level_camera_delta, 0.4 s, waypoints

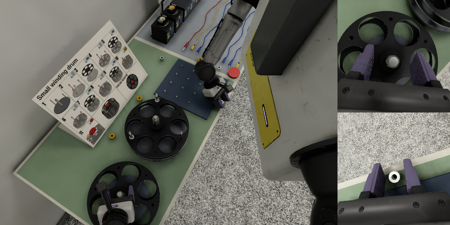R 230 856 498, 52 74 -42, -63 0 -77, 34. L -162 754 100, -11 71 70, 99 0 16, 65. Base. Camera 880, -1 89 46, 100 1 0

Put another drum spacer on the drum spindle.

R500500501500500500466 L500500500 B500500500
